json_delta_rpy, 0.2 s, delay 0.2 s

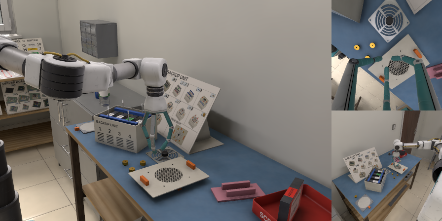R 518 -442 920, -1 -3 -100, 31 -95 3, 33, tips 0 -22 200, 20 12 200, -20 11 200. Base. Camera -37 -1368 1463, 51 79 -35, 84 -54 1

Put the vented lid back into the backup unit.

{"arm": {"position": {"x": 0.4, "y": -8.5, "z": -5.3}, "rotation": {"roll": 0.2, "pitch": -0.3, "yaw": -3.4}, "grip": 0.18}}
